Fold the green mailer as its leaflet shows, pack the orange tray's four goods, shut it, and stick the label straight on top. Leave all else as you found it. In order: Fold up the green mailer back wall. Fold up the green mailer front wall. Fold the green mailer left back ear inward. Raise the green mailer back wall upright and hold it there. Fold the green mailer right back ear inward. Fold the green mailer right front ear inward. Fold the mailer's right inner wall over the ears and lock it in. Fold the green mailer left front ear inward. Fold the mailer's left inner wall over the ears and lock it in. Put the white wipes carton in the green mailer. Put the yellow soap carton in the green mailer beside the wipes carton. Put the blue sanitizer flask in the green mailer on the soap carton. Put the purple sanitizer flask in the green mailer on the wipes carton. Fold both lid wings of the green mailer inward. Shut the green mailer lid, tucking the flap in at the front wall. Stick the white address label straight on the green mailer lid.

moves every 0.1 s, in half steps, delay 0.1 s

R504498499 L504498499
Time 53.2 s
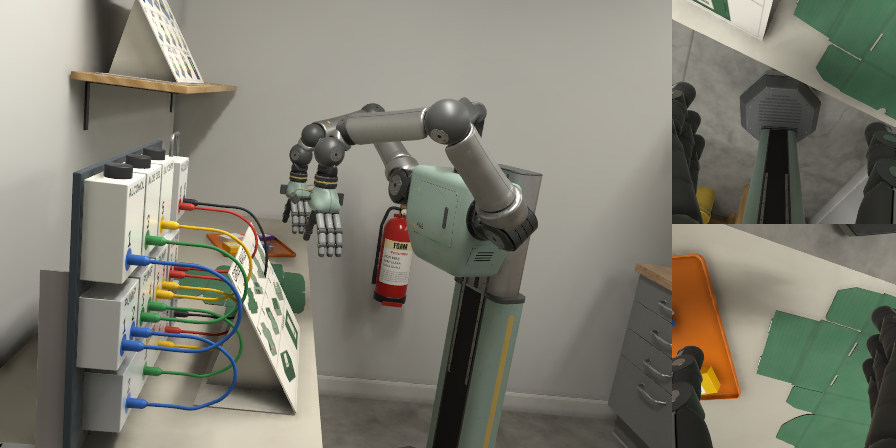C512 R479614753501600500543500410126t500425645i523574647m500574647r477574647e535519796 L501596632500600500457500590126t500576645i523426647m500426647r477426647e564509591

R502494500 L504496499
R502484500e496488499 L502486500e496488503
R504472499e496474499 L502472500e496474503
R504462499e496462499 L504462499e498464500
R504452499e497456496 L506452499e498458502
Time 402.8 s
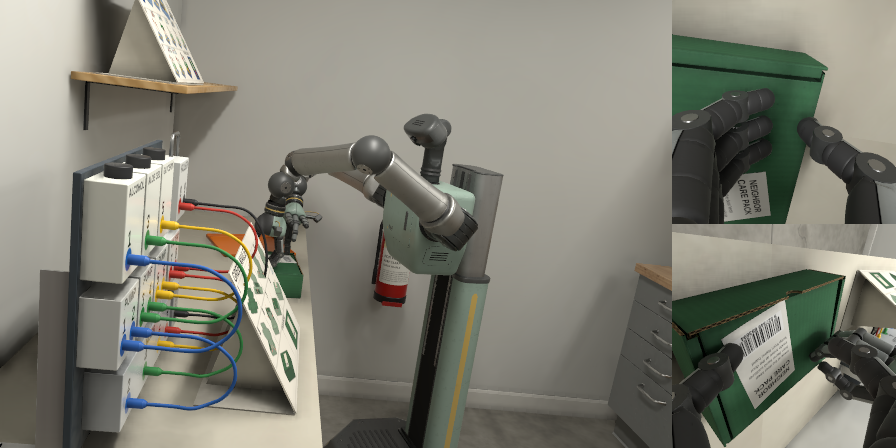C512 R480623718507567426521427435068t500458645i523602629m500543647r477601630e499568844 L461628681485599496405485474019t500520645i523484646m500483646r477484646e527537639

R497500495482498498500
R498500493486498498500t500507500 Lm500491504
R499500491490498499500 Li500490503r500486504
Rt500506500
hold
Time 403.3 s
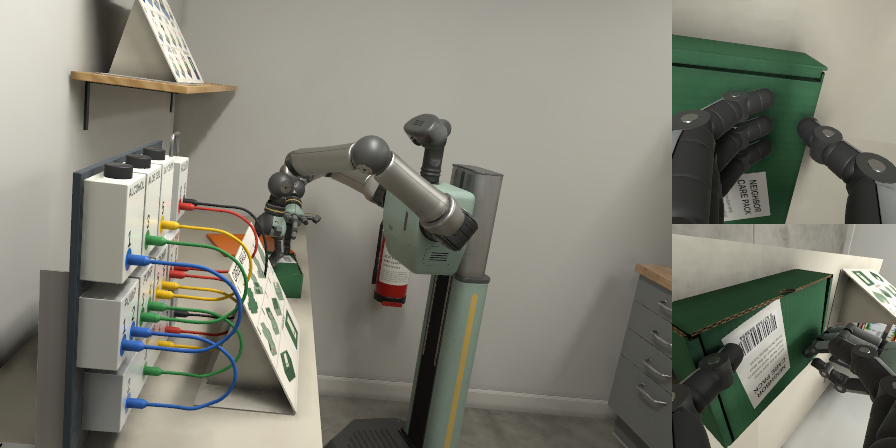C512 R480623719508561421519422441067t500458645i523602629m500543647r477601630e501571847 L461628681486599496405485474019t500520645i523483646m500483646r477484646e527537639

Rt500505500 Li500489503m500490504r500485504
hold
R499498489t500504500
R499496489 Li500489503r500485504
Rt500504500 Lm500490504
Rt500504500 Li500489503
Lr500484505
R501498492
Li500489503
R499496491 Li500489503
R499494491
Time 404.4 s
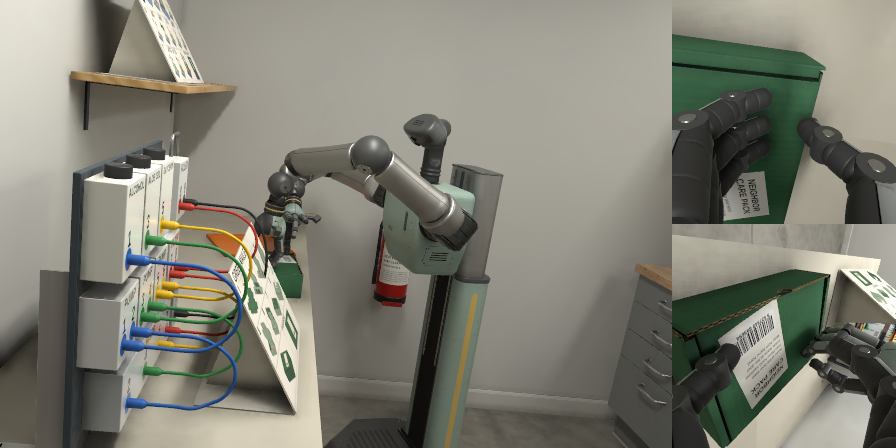C512 R480622719509561421519421441070t500455645i523602629m500543647r477601630e501571847 L461628681485599496405485474020t500520645i523482646m500482647r477482647e528537639

R499494491
Lr500484504
hold
hold
R501492492
R501490492t500507500
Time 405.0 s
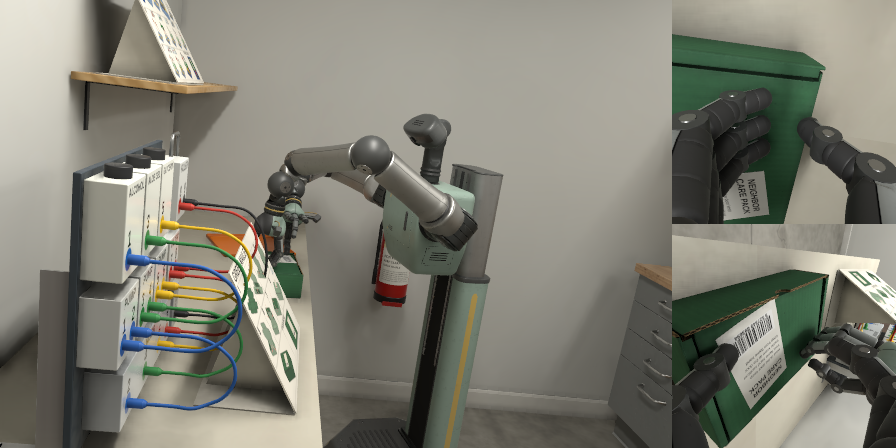C512 R480622718509561421519421442072t500454645i523602629m500543647r477601630e501571847 L461628681485599496405485474020t500520645i523482646m500482647r477482647e528537639

Rt500508500
hold
Rt500509500 Lr500483504
hold
R498496493
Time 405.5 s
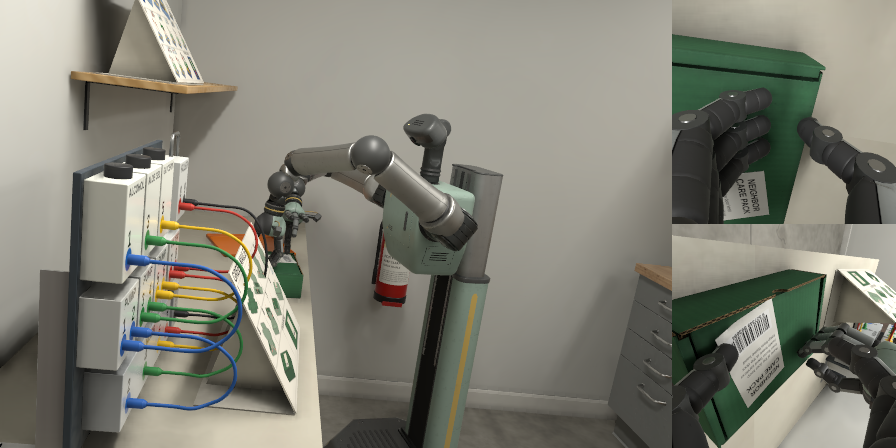C512 R480621718509561421519421442072t500454645i523602629m500543647r477601630e501571847 L461628681485599496405485474020t500520645i523482647m500482647r477482647e528537639

R498494493t500510500
R498492493
hold
Rt500499500 Li500490503
Rt500495500 Lm500491504
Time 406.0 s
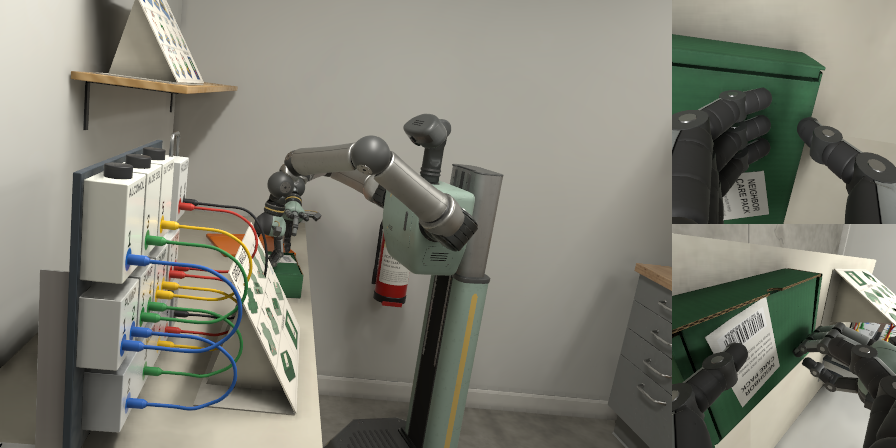C512 R480620717509560420520421443064t500462645i523602629m500543647r477601630e501571847 L461628681485599496405485474020t500520645i523482647m500482647r477482647e527537639

Rt500494500
R502496501t500499500m500497500
R506478508501498503500e510486507 L504528501
R508460513504492508500t500501500 L504526501r500483504
R503470509511478518500 L506524502i500491503
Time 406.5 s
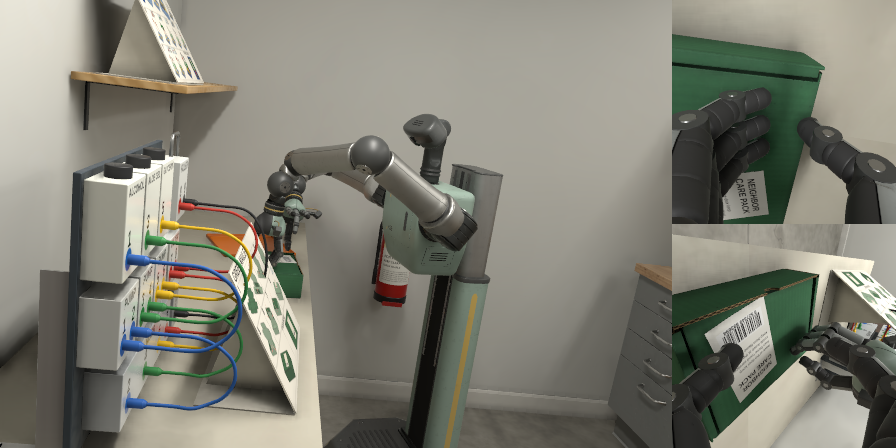C512 R481616719509561421524422443065t500458645i523602629m500541647r477601630e503568848 L461627681486599496405485474021t500520645i523481647m500481647r477481647e527537639

R497490501516466528500 L505522504
R494498494521460534500 Li500492503
R492498493522458536500
R492498493522458536500 Li500493502m500493502r500486503
R494500494520460536500e480444445 Li500494502
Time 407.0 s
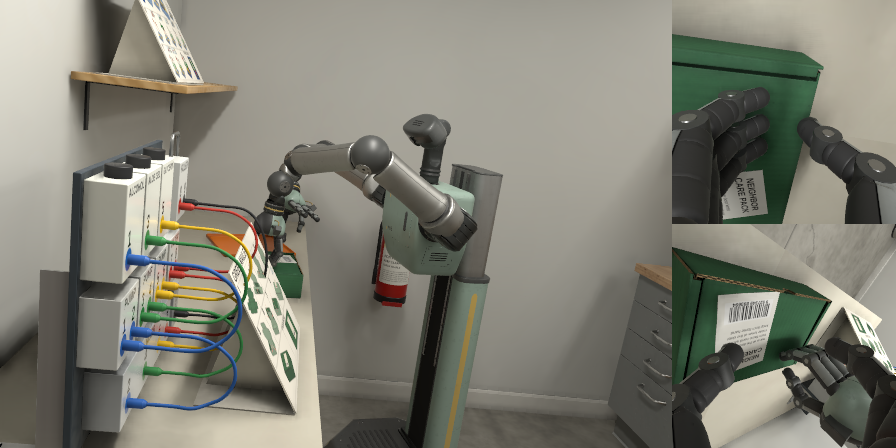C512 R479615719514577438566446447065t500458645i523602629m500540647r477601630e496557837 L460627681486599496405485474021t500520645i523480648m500481648r477480647e528537640

R494502494520460536500e485442443 Lr500487503
R494502494522458536500
R495502494522458536500 Li500495501
R495504496521458538500 Lm500494501r500488502
R496506499520460538500
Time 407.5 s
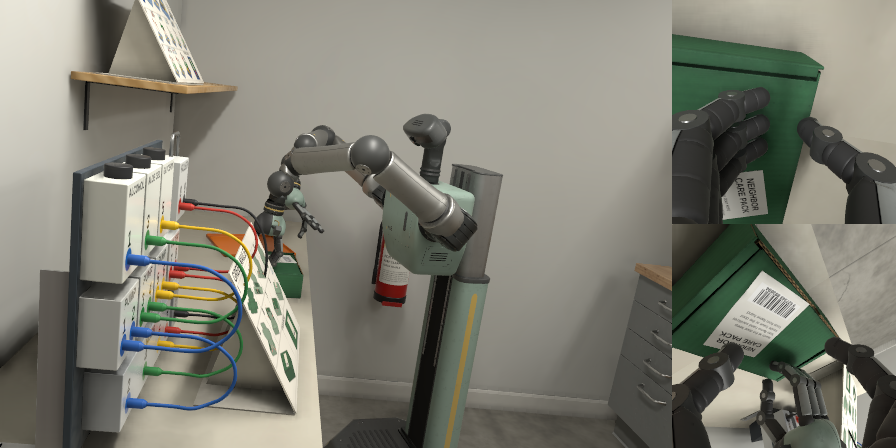C512 R477616719507590457593479470065t500458645i523602629m500540647r477601630e493545825 L461627681486599496405485474021t500520645i523480647m500481647r477480647e527537640

R497508501520460536500 Li500496501
R499510502522460536500e507456452 Lm500494502r500488503
R499514502522460536500e509458452 Lr500489503
R497516501522458536500e506464454
R497522501521460534500e504472455 Li500496502
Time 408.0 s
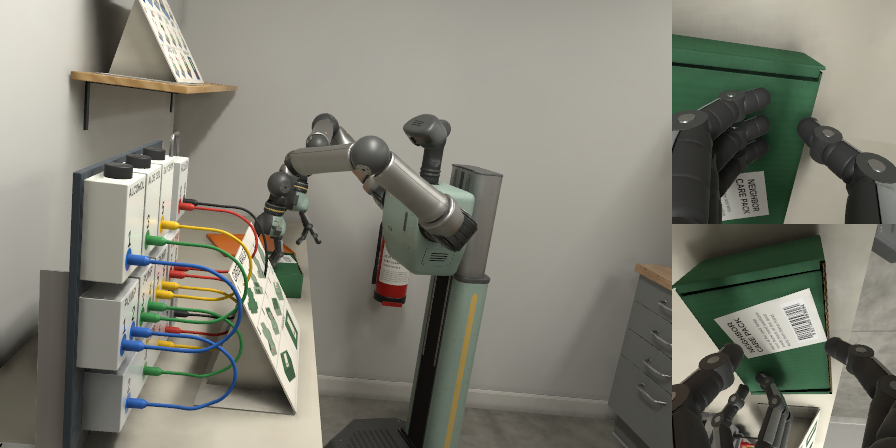C512 R476619720485596476597518513065t500458645i523602629m500540647r477601630e495532810 L461628681486599496405485474021t500520645i523481647m500482647r477481646e527537639

R500532500516468528500
R498538499510478520500 Lm500494502r500490504
R497526501505490510500 Li500497502
R500508500
R502502501
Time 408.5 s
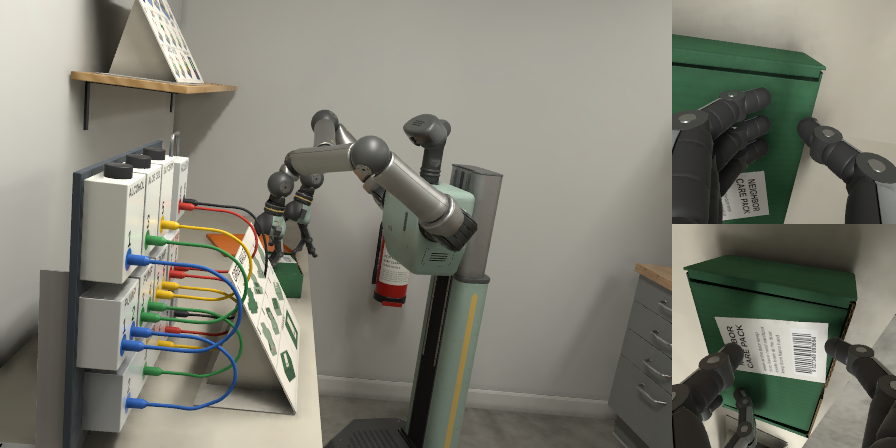C512 R475626720474595481589531532065t500458645i523602629m500540647r477601630e494530803 L461628681486599496405485474020t500520645i523481647m500482647r477481647e528537639

hold
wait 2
R498504499
R494510500 Lr500490503
R494514500500502500500 Lm500495502
R496516501
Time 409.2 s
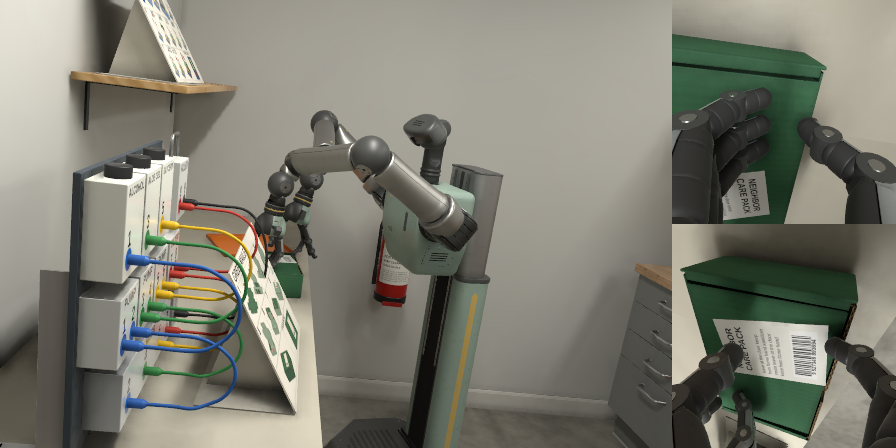C512 R474628720474595481590531532065t500458645i523602629m500540647r477601630e493531803 L461628681486599496405485474020t500520645i523482647m500482647r477482647e528537639

R498514499 Li500497501
R498512499
R498508499
Rm500502502 Lm500494502
hold
hold
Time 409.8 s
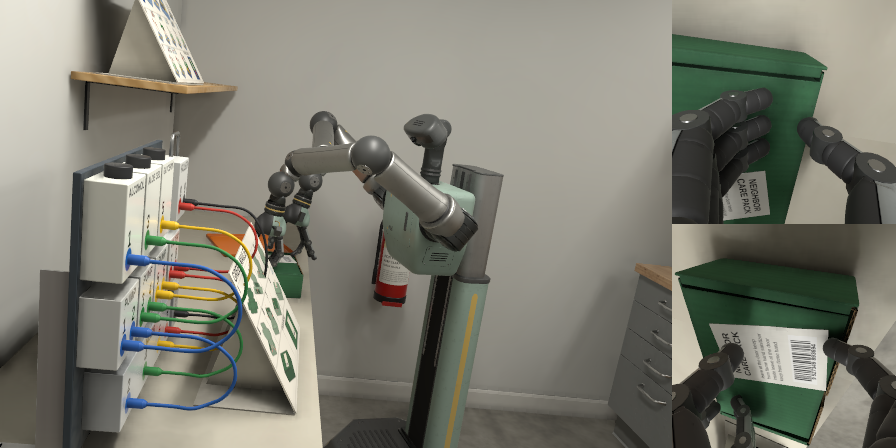C512 R475628720475595481590530531063t500458645i523602629m500539645r477601630e493531802 L461628681486599496405485474020t500520645i523482647m500482647r477482646e527537639

R494506498m500503503
R492506498
R492508498m500503502
hold
hold
hold
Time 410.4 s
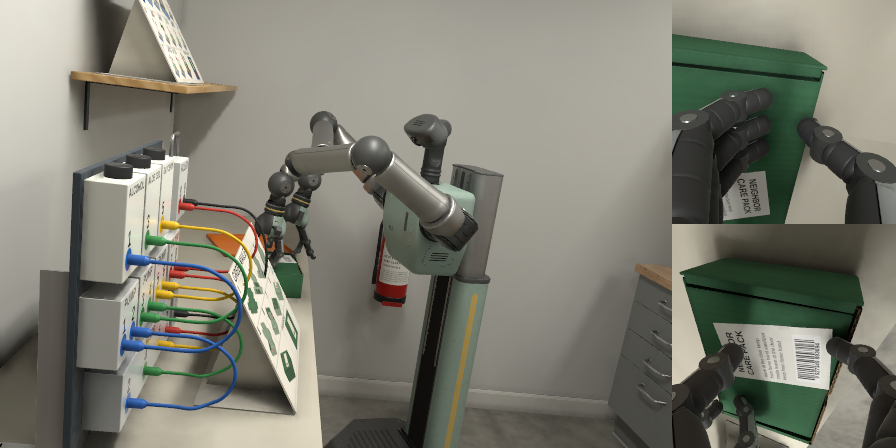C512 R474628720475595481590530531066t500458645i523602629m500542647r477601630e492531802 L461628681485599496405485474020t500520645i523482647m500482647r477482646e527537639

R494510498m500500502 Li500496502
R492510498
Rm500499502 Lr500489504
Rm500497501
Lm500493502
Rm500496501
Rm500495501
R492512498 Li500495501
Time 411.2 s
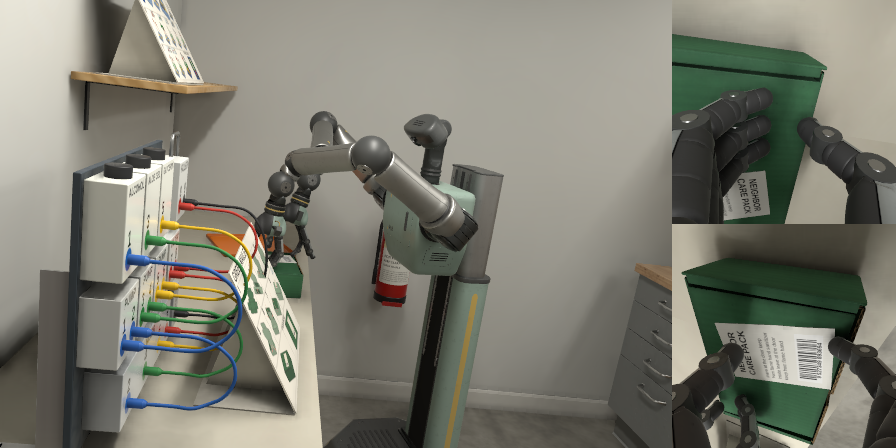C512 R473628719475595482590529531067t500458645i523602629m500543647r477601630e492531802 L461628681485599496405485474020t500520645i523482647m500482647r477482647e527537639

R490512497m500494501
hold
Rm500493501
Lr500488503
Rm500492501
Rm500491501
R490510497
R489510496m500490500 Li500496502
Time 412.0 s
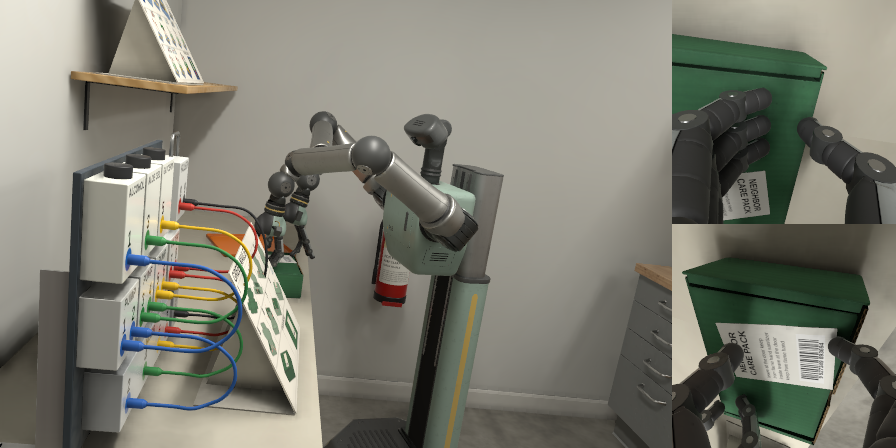C512 R473628719476595482590529532068t500458645i523602629m500543647r477601630e492532802 L461628681485599496405485474020t500520645i523482646m500482646r477482646e527537639

Rm500489500
R490512497m500487500
Rm500486500
Rm500485500
Rm500484500 Lr500488504
R494508500496500513500m500483500
R496504501491502520500
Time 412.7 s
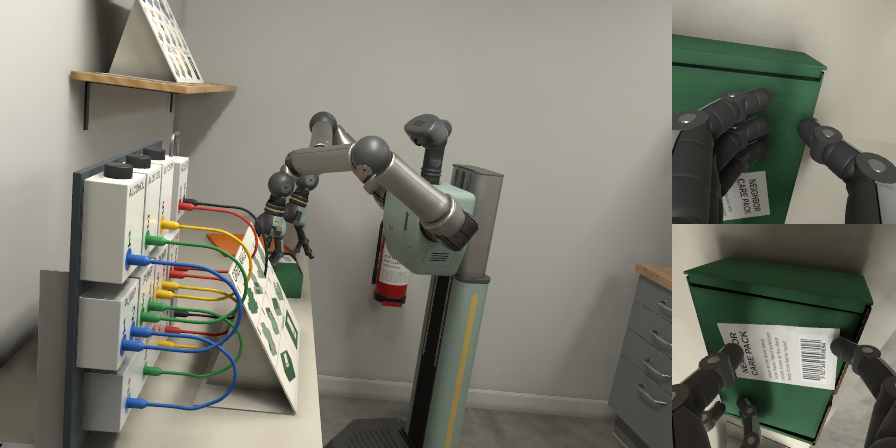C512 R473628719476595482590529532069t500458645i523602629m500545646r477601630e492532801 L461628681485599496405485474020t500520645i523482647m500482646r477482646e527537639

R497504501491502522500m500482500
R497502501491500522500m500481500
Rm500481500
Rm500481500
Rm500483499 Lm500494503
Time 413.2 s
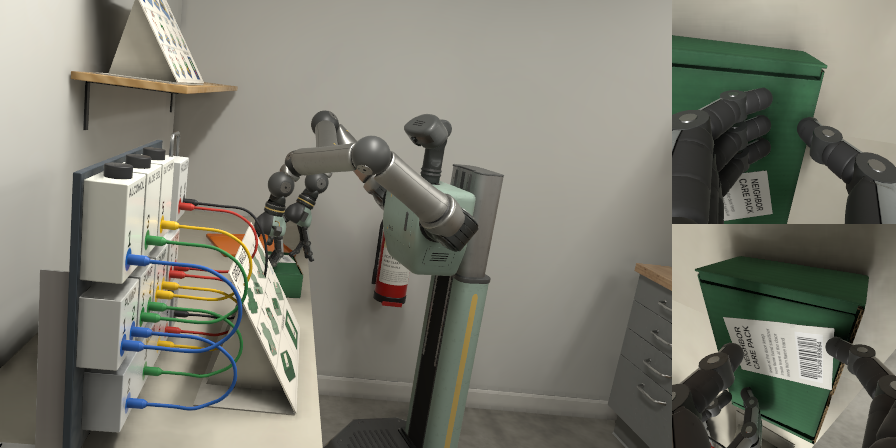C512 R474627720464591477586541530065t500458645i523602629m500541647r477601630e493531803 L461628681485599496405485474020t500520645i523482647m500482646r477483646e527537639

R493506496498502506500m500483499 Lr500487504
hold
R491504495m500483499
hold
R489504494 Lr500486503
R487502494
Lm500493502
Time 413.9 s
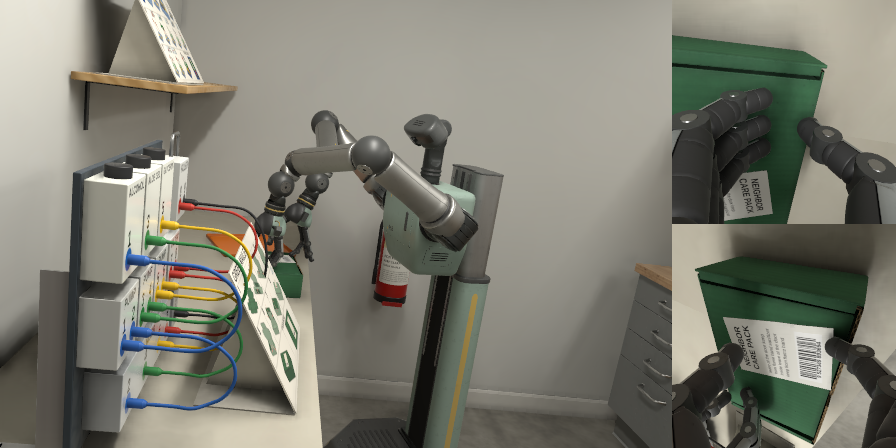C512 R474627720464590477586542530065t500458645i523602629m500540647r477601630e493531803 L461628681485599496405485474020t500520645i523482647m500482647r477483647e527537639

L504520501
Lr500486503
hold
Rm500485499
R491500495 Lm500492502
R490498493m500486498
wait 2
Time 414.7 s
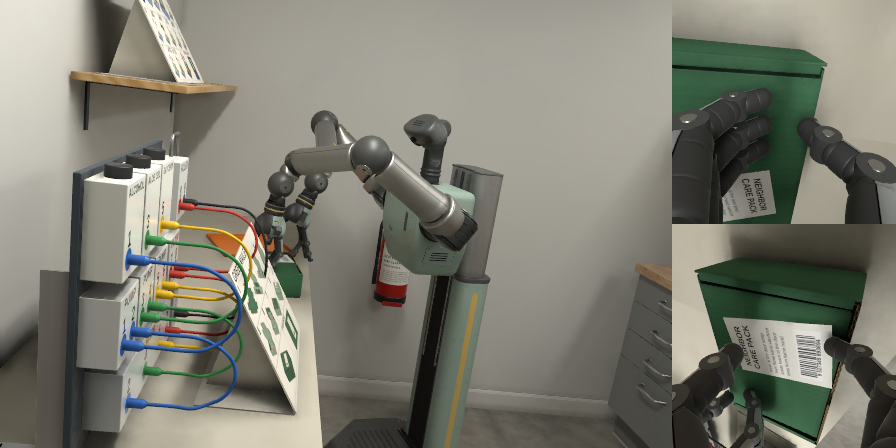C512 R472626719463590477585542530064t500458645i523602629m500540647r477601630e493531803 L461628681485599496405485474020t500520645i523482647m500482646r477482646e527537639

hold
R497498497494502511500 Lr500486504
R499496497490502518500 Lm500492503
R501494498490502520500
R501494498492500518500m500485498e506490494
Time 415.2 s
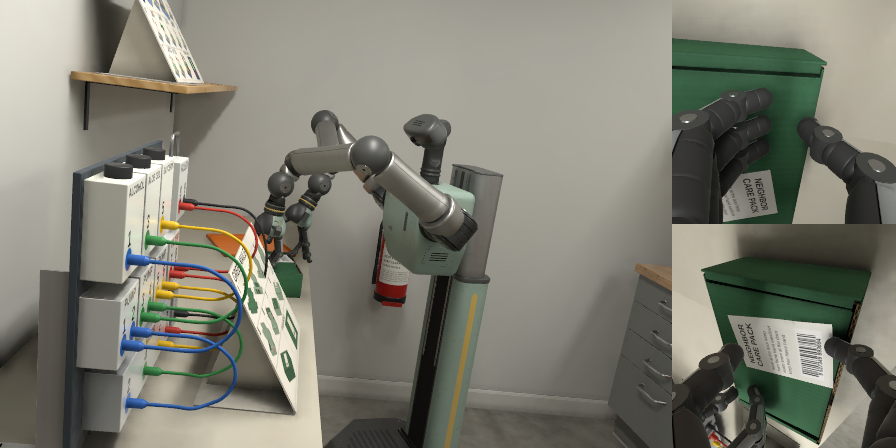C512 R473626720456586474582551528064t500458645i523602629m500540647r477601630e494530803 L461628681485599496405485474020t500520645i523482647m500482647r477482647e527537639

R499496496494500513500
R497496495 Lm500491502
Li500495501
hold
hold
R495494496 Lr500487504
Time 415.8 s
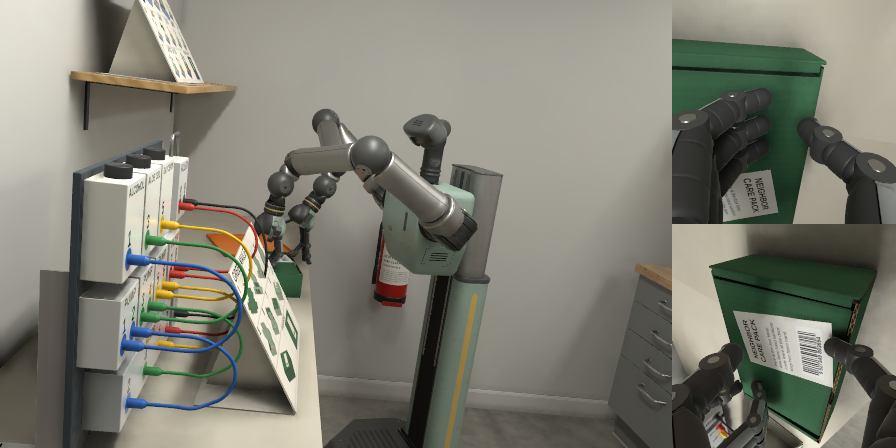C512 R473626720452583472579555527064t500458645i523602629m500540647r477601630e495529803 L461628681485599496405485474020t500520645i523482646m500482647r477482647e527537639

R495492496m500486498
Li500496502
Rm500505501
Rm500511502 Lm500492503
Rm500511501
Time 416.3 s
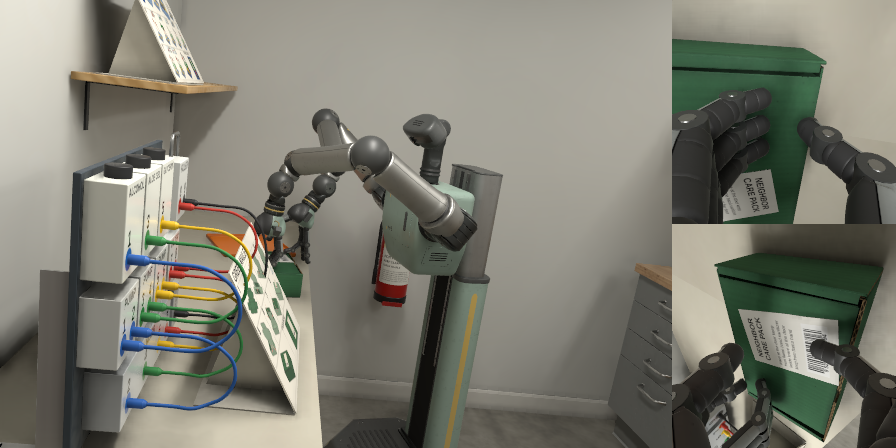C512 R472625719451582471579556527058t500458645i523602629m500533646r477601630e495529803 L461628681485599496405485474021t500520645i523482647m500481647r477482647e528537639

Rm500507500 Lm500493503
R502496501500502500500m500503500 Lm500493502r500487503
R502480507496506492500t500497500m500505500
R502464513493514481500
R501464509487524467500
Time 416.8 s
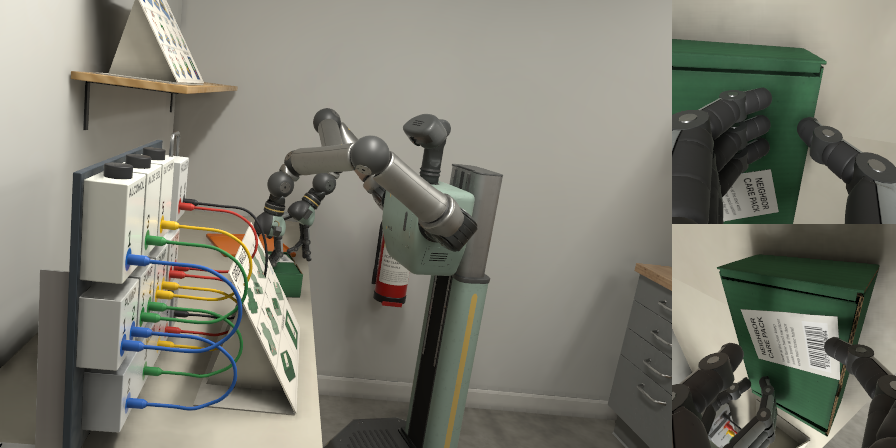C512 R473622720454584472582553523066t500457645i523602629m500541647r477601630e496528805 L461628681485599496405485474021t500520645i523482647m500481647r477482647e528537639

R500474500485532455500 Lr500488503
R500482494483536448500
R500484494483536448500e492526527 Lm500493502
R499490496482536450500e490530526
R499492496482538450500e487536527
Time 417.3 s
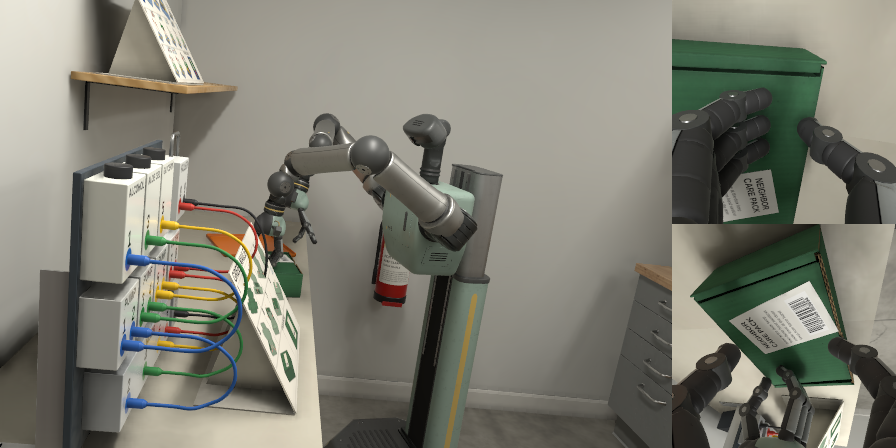C512 R473616720483593469598513488070t500456645i523602629m500543647r477601630e496533815 L461628681485599496405485474021t500520645i523482647m500482647r477482647e528537639

R499496497482536450500e487542529 Li500496501
R500498500482536450500 Lm500494502
R499500502482536450500
R501502503480536450500
R501504504482536450500
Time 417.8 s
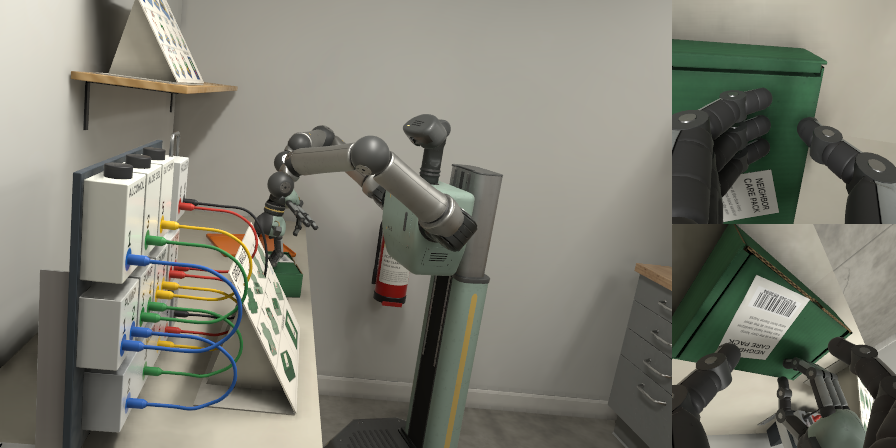C512 R474615720516586451579459454070t500455645i523602629m500543647r477601630e492549826 L461628681485599496405485474020t500520645i523482646m500482646r477482646e528537639

R501504504482536450500 Lm500494503
R501506503482536450500 L504522501
R501508503483534453500e508556540 L504526501
R501520503485528462500e511546533 L504528501i500496502
R502530501488520471500e506542521 L504530501i500496502
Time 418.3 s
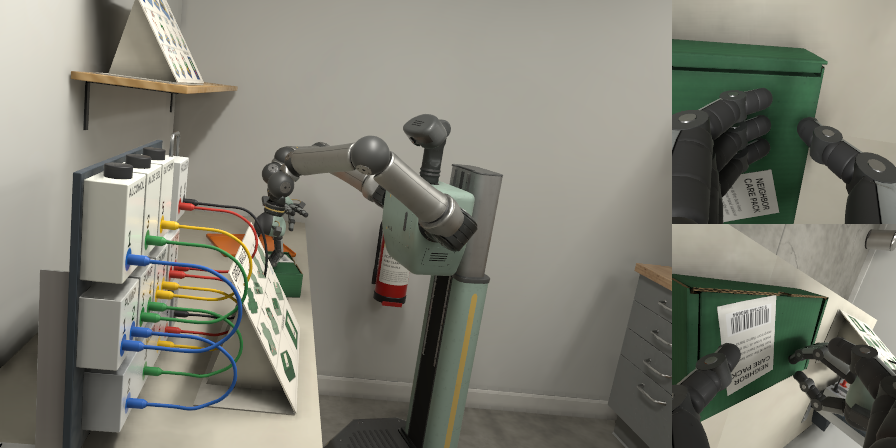C512 R475617720531566431535425444070t500455645i523602629m500543647r477601630e494564837 L461628682485599496405485474020t500520645i523482646m500482646r477482646e527537639

R501522498494510486500e501528511 Lr500487504
R499510497499504496500
hold
Lm500492503r500486504
R503500499
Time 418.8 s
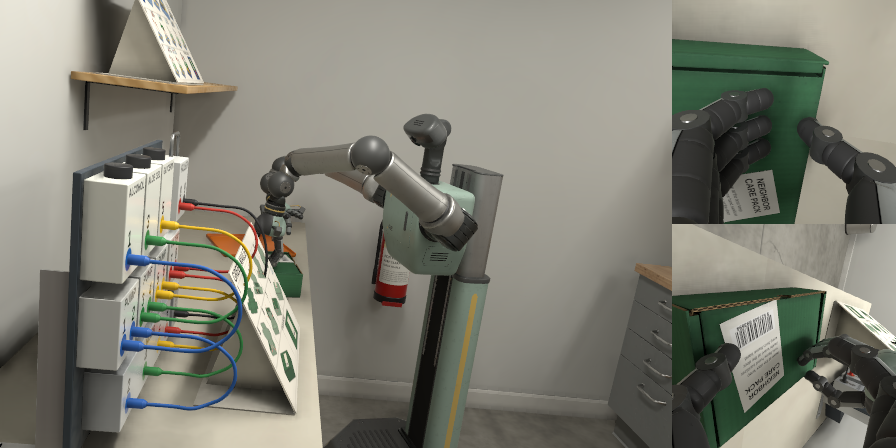C512 R475620720532562428527421444070t500455645i523602629m500543647r477601630e494567839 L461628682486599496405485474019t500520645i523483646m500483646r477483646e527537639

R509508499
R515518500 Li500494503
R515520500 Lr500485504
R511514499
R507510498
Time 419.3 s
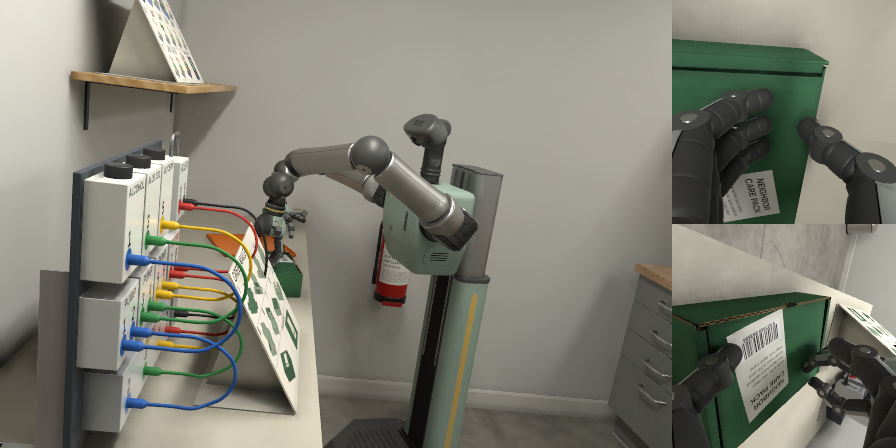C512 R477623720531562428528422445067t500458645i523602629m500543647r477601630e495569840 L461628682486599496405485474019t500520645i523483646m500483646r477483646e527537639

Lm500491504
R503504497t500495500 Li500493503
Rt500494500
Rt500494500 Lr500484505
Rt500493500 Lr500484504
Lm500491503
Rt500493500 Li500493502
Rt500492501 Lm500491503
R503506497
R504506493t500491501
hold
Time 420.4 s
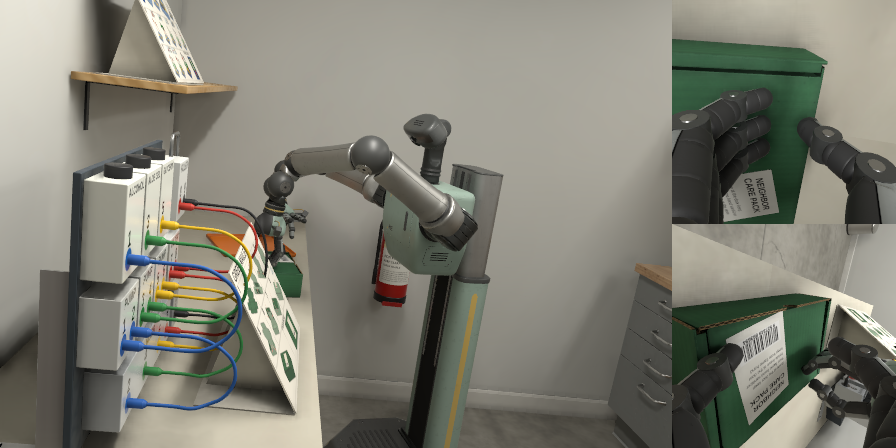C512 R477623720531562428528422444068t500457645i523602629m500543647r477601630e495569839 L461628682486599496405485474020t500520645i523482647m500482647r477482647e527537639

Rt500491500
Lm500491503
Li500493502
R504508495t500491500
R504508493
R507508492
hold
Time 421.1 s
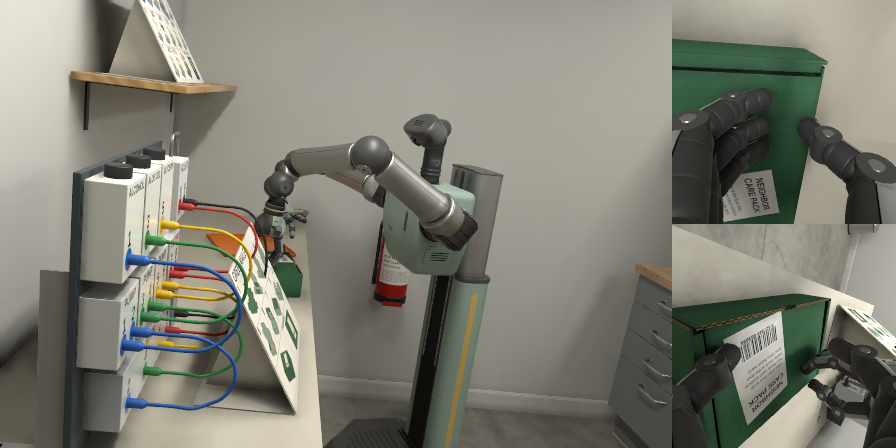C512 R478623720531563429528422444070t500455645i523602629m500543647r477601630e494568839 L461628682485599496405485474020t500520645i523482647m500482647r477482647e527537639

Lr500484504
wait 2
R505508491 Li500492502
R506506489
hold
Lm500491503
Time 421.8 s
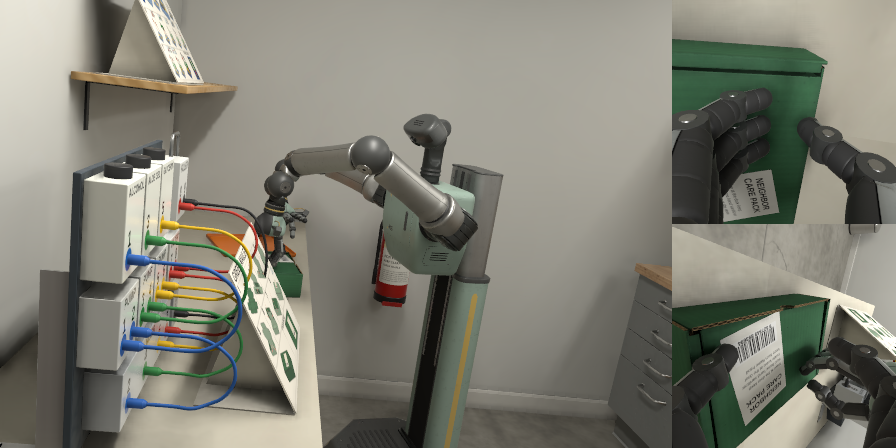C512 R478622719531563429528422444072t500453645i523602629m500543647r477601630e494568839 L461628682485599496405485474020t500520645i523482646m500482647r477482647e527537639

R504508493t500496501 Li500493503
hold
Rt500497501
R507506492
R507504490t500498501
hold
Rt500500501
Rt500501501
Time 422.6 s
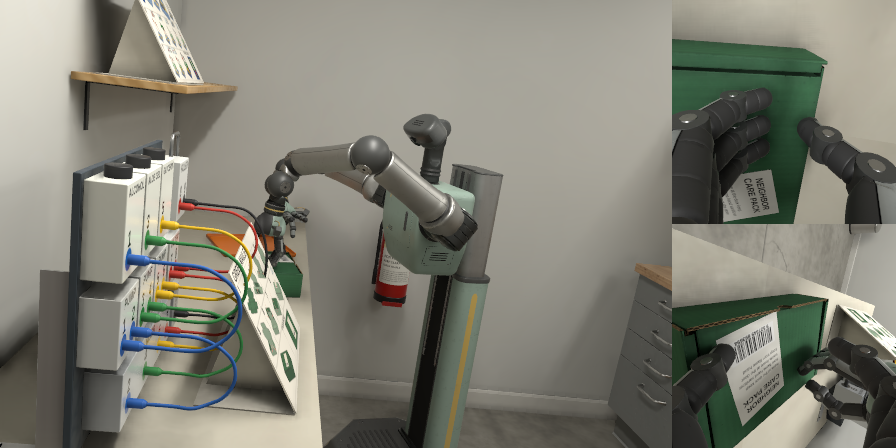C512 R478622719531563429528423443074t500451645i523602629m500543647r477601630e494568839 L461628682486599496405485474020t500520645i523482647m500482647r477482647e527537639

Rt500502500
R505506491t500503500
R506504489t500504500
hold
R507502490t500506500
hold
Rt500508501
R505504491t500509501
Rt500510501 Li500493502
R507502490t500511500
R507500490t500512500
hold
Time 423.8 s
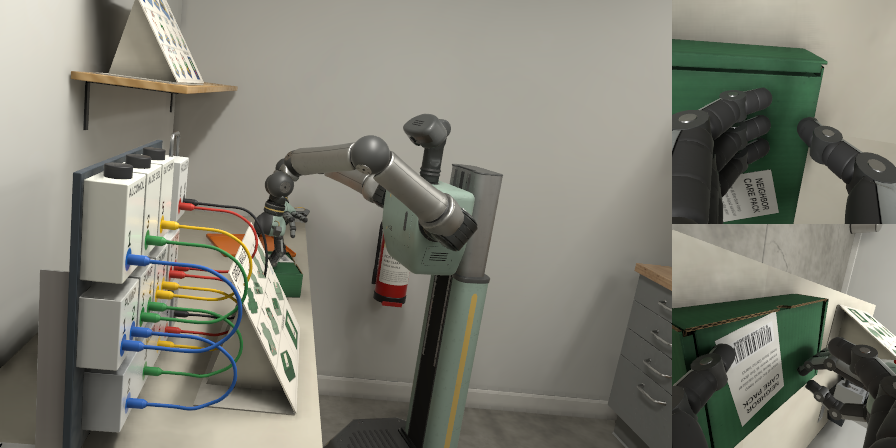C512 R478622719531564429528423443074t500451645i523602629m500543647r477601630e494568838 L461628682486599496405485474021t500520645i523482647m500481647r477481647e527537639

R506498489t500513500 Lm500492503
Rt500514500
Rt500515500 Lr500485504
hold
Rt500516499
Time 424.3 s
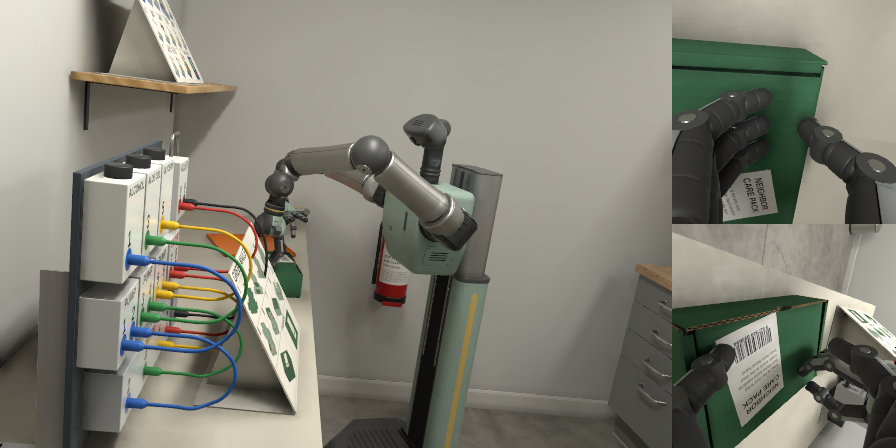C512 R479622719531563429527423443074t500451645i523602629m500543647r477601630e494568838 L461628681486599496405485474021t500520645i523482647m500481647r477481647e528537639

R504496489t500517499
Rt500517499
Rt500517499
Rt500517499 Lr500486504
Lm500493503
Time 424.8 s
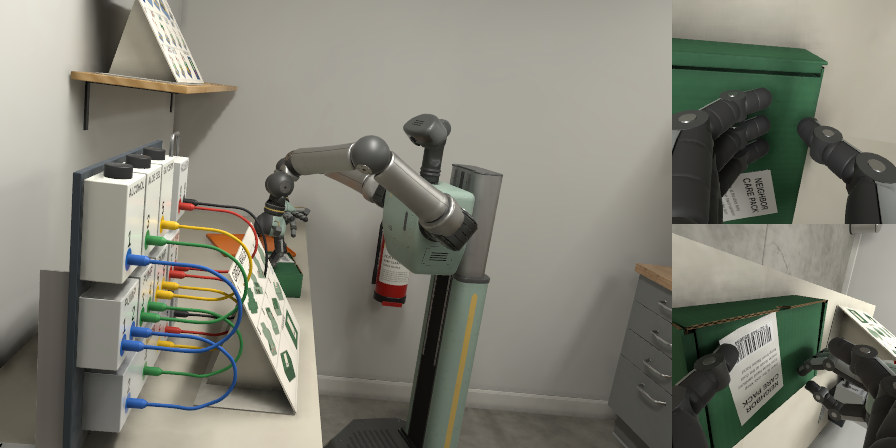C512 R479621719531564429527423443070t500455645i523602629m500543647r477601630e494567838 L461628681486599496405485474021t500520645i523482647m500481647r477481647e528537639

R504500487
R504498487
R504496487
hold
hold
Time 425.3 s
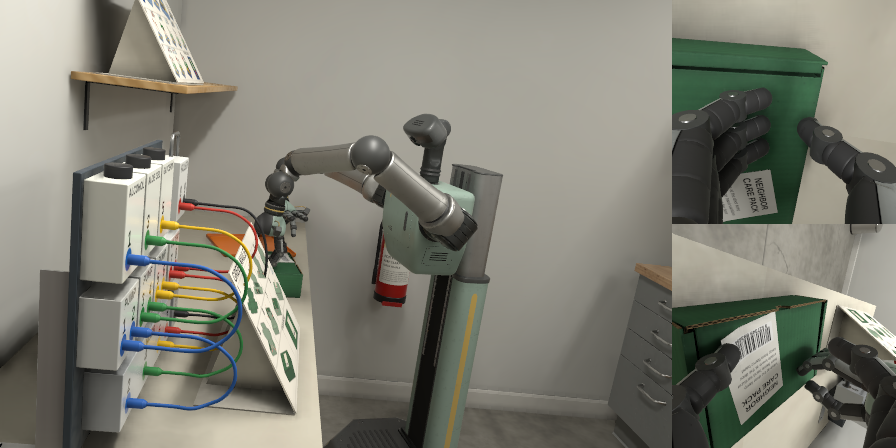C512 R479621719531564430527423442070t500455645i523602629m500543647r477601630e494567838 L461628681486599496405485474021t500520645i523482647m500481647r477481647e528537639

hold
R504498487
R504496487 Li500494502r500487504
hold
R502498486
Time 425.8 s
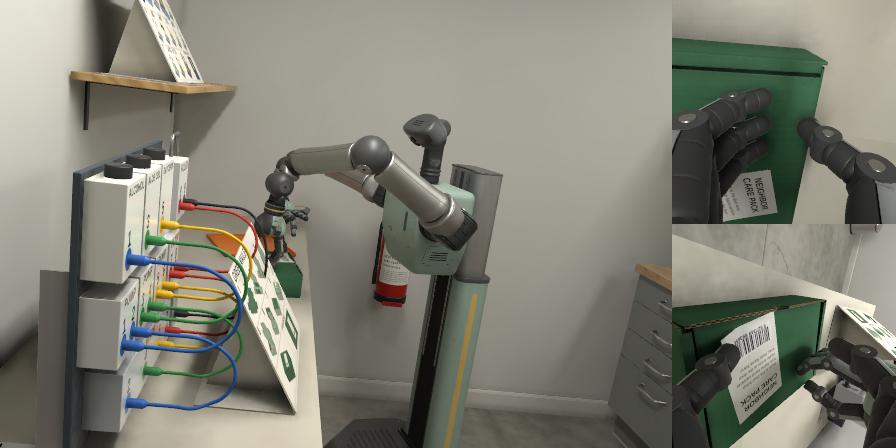C512 R479620719531564430527423442070t500455645i523602629m500543647r477601630e494567838 L461628681486599496405485474021t500520645i523482647m500482647r477481647e528537639

hold
Lm500493503
Rt500515500
R502496486
R503494484
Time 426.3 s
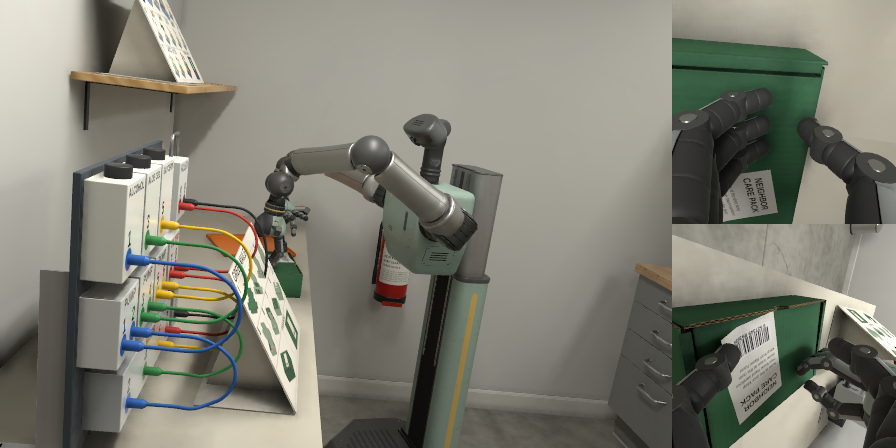C512 R479620719531564430527423442070t500456645i523602629m500543647r477601630e494567838 L461628681486599496405485474020t500520645i523482647m500482647r477482647e528537639

Lr500487504
hold
Rt500506499
Rt500493500 Lm500493503
Rt500489500 Li500493503
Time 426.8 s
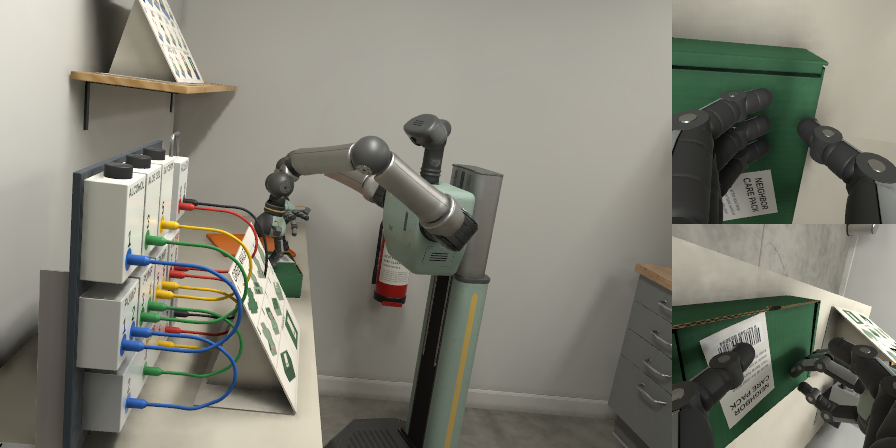C512 R479620716532562429528422444059t500467645i523602629m500543647r477601630e493567837 L461628681486599497405485474020t500520645i523482646m500482647r477482647e527537639

Rt500490500
R500500500
hold
hold
hold
R496502511
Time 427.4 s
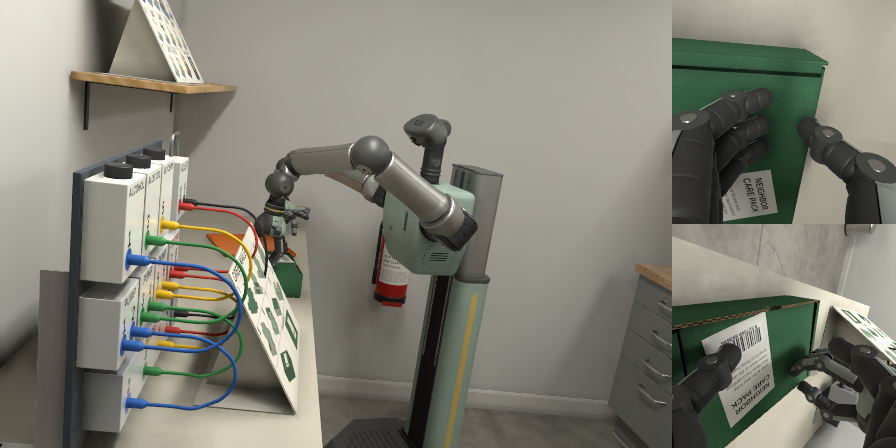C512 R479620717532562428528421445069t500456645i523602629m500543647r477601630e494568838 L461628681486599496405485474020t500520645i523482647m500482647r477482647e527537639

R495504523498502499500 Lr500488504
R495506528
R499508523
R498506512 Lm500493503
hold
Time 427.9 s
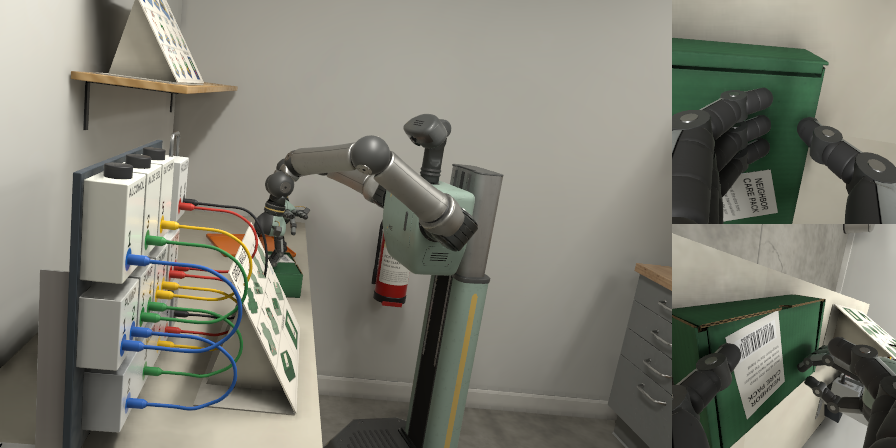C512 R478621723531561427527421445070t500456645i523602629m500543647r477601630e497570842 L461628682486599496405485474020t500520645i523482647m500482647r477482647e527537639

hold
hold
Li500492502
hold
R499502497
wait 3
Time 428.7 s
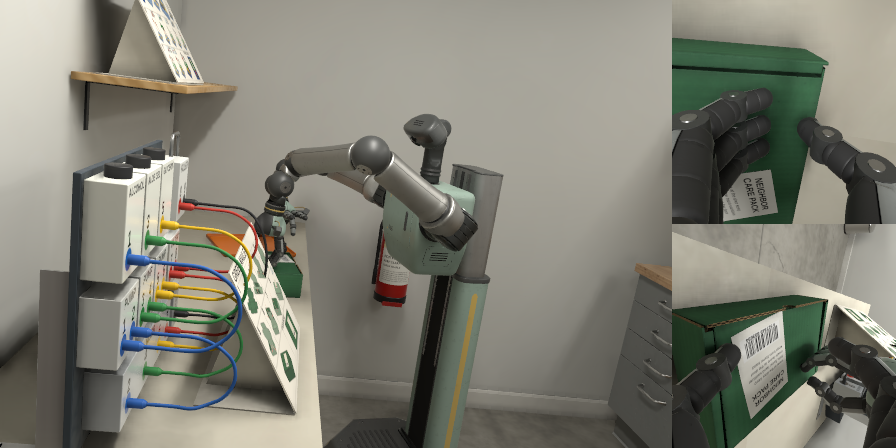C512 R478621723531561427527421445070t500456645i523602629m500543647r477601630e497570842 L461628681486599496405485474020t500520645i523482646m500482647r477482647e527537639

R502504492
R504508489
R504508489
R501508490
R501506492
R502506494
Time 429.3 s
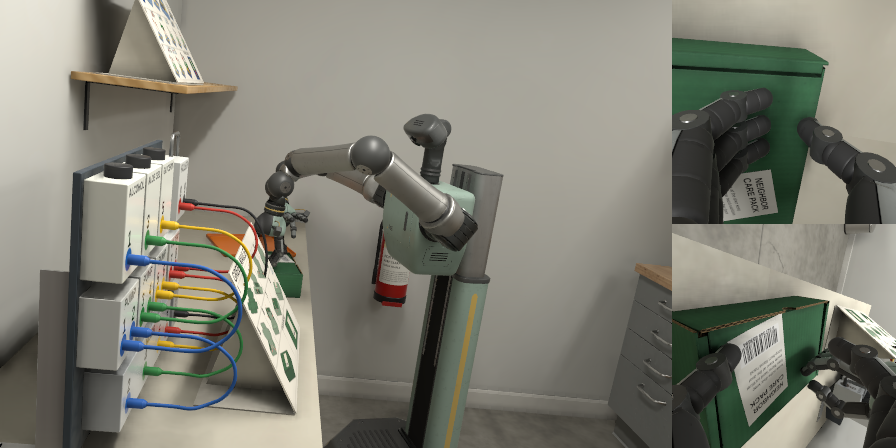C512 R479623720531561428527421445068t500457645i523602629m500543647r477601630e495570841 L461628682486599496405485474020t500520645i523482646m500482647r477482647e527537639

R502506492
R502506492t500497501
R503506490 Li500491503
Rt500496501
R503506490t500496501
